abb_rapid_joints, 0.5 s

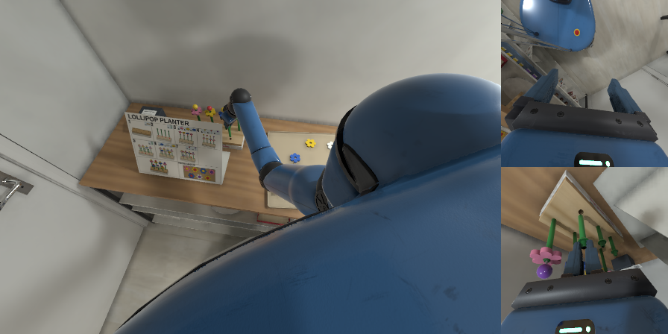R joints 14 27 80 11 -84 -24, 667 -320 161, 41 9 -91, -20 98 1, 11. L joints 0 -52 143 0 -92 0, 137 215 114, 0 0 -100, 0 100 0, 94. Torso joints 755. Base. Camera 84 -38 864, 41 -29 -87, -58 -82 0
T_ROB_R: MoveAbsJ [14.1,26.6,79.5,10.8,-83.6,-24.4], vmax, fine, tool0;
T_ROB_R: g_MoveTo 10.8;
T_ROB_L: MoveAbsJ [-0.4,-51.6,143.2,0.1,-91.7,0.3], vmax, fine, tool0;
T_ROB_L: g_MoveTo 94.0;
Set_torso [755.2];
Set_base [0.0,0.0,0.0];

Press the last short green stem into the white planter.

T_ROB_R: MoveAbsJ [13.9,25.8,77.4,10.8,-80.8,-24.8], vmax, fine, tool0;
T_ROB_R: g_MoveTo 0.0;
